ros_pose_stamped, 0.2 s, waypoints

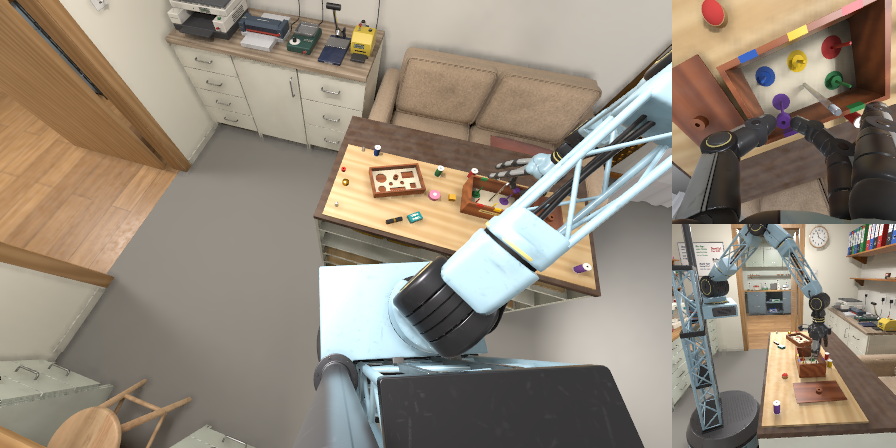R 512 -534 128, 4 6 -100, 71 71 7, 17, tips 0 -22 176, 30 111 168, 0 18 178, -30 111 168. Camera 2 199 952, 43 -2 -90, -5 -100 0
pose: {position: {x: 0.5124, y: -0.5345, z: 0.1285}, orientation: {x: 0.383, y: 0.923, z: 0.033, w: 0.008}}
gripper: {position: 0.0168}
thumb: {thumb_x: 0.0000, thumb_y: -0.0218, thumb_z: 0.1759}
index: {index_x: 0.0303, index_y: 0.1107, index_z: 0.1683}
middle: {middle_x: 0.0000, middle_y: 0.0183, middle_z: 0.1777}
ring: {ring_x: -0.0303, ring_y: 0.1107, ring_z: 0.1676}

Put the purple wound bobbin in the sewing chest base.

pose: {position: {x: 0.5137, y: -0.5346, z: 0.1213}, orientation: {x: 0.381, y: 0.924, z: 0.033, w: 0.012}}
gripper: {position: 0.0031}
thumb: {thumb_x: 0.0000, thumb_y: -0.0184, thumb_z: 0.1750}
index: {index_x: 0.0303, index_y: 0.1160, index_z: 0.1640}
middle: {middle_x: 0.0000, middle_y: 0.0143, middle_z: 0.1764}
ring: {ring_x: -0.0303, ring_y: 0.1104, ring_z: 0.1679}
